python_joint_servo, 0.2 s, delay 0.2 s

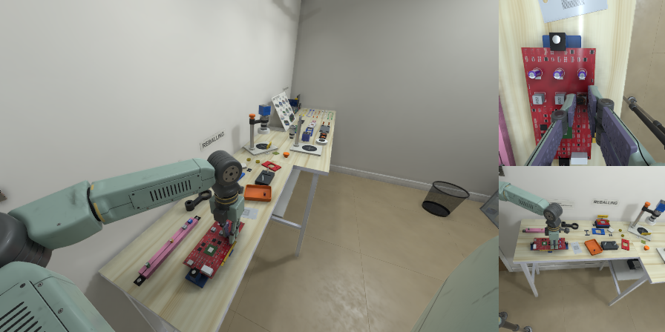R joints -35 108 81 123 70 88 -32, 566 -190 55, 0 0 -100, -84 -54 0, 17. Torso joints 618. Base. Camera 232 -49 521, 72 -46 -52, -54 -84 0
arm.servo_j([-0.619, 1.889, 1.412, 2.147, 1.222, 1.528, -0.550])
arm.gripper.move(0.017)
torso.move(0.618)
base.move(0.000, 0.000, 0.000)

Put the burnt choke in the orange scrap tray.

arm.servo_j([-0.619, 1.885, 1.418, 2.150, 1.230, 1.524, -0.545])
arm.gripper.move(0.000)
